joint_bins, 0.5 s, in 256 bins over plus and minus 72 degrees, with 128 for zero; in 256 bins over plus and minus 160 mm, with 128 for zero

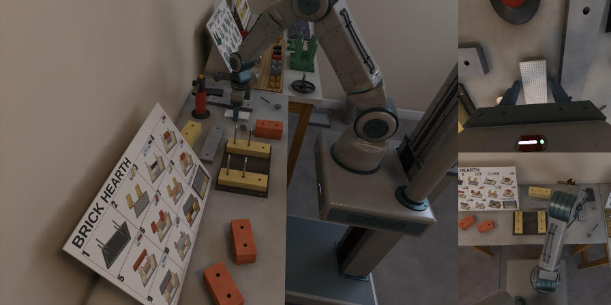R joints 9 35 -20 112 19 36 -41, 486 -197 19, -1 0 -100, 0 -100 0, 62. Torso joints 513. Base. Camera 397 753 683, 8 -73 -68, -98 -17 6

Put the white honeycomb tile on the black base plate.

128 128 128 128 128 128 128 88 128 128 128 128
